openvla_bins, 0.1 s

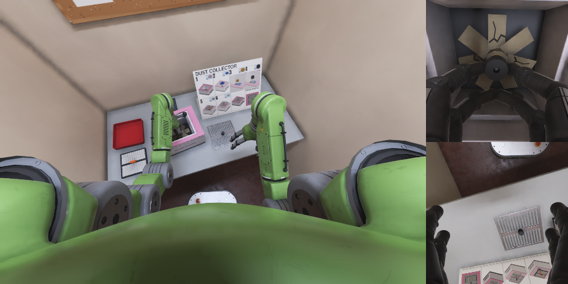R 160 4 643, 0 42 91, -100 4 -2, 126, tips 18 -74 147, 18 74 147, -18 74 147, -18 -74 147. L -221 -64 846, 0 41 91, 40 83 -38, 23, tips 18 18 147, 18 -20 147, -18 -7 142, -18 5 142. Base. Camera 1619, 0 -41 -91

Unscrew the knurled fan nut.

128 128 128 128 128 128 255 128 128 128 128 128 128 128 128 128 128 128 128 128 127 128 128 131 135 50 128 129 128 128 128 128 128 128 128 128 129 128 128 128 128
